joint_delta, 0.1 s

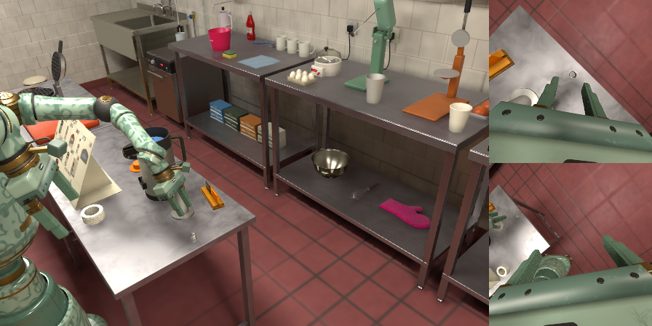R joints 116 56 -79 94 -127 123 -17, 513 -318 458, 32 9 -94, 24 -97 -1, 110. L joints 87 23 -100 73 -127 66 22, 623 115 128, 37 -12 -92, -31 -95 -1, 42. Torso joints 367. Base. Camera 927 -918 925, -8 85 -52, 100 5 -6

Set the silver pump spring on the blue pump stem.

L462467502438494463495500 B500500500
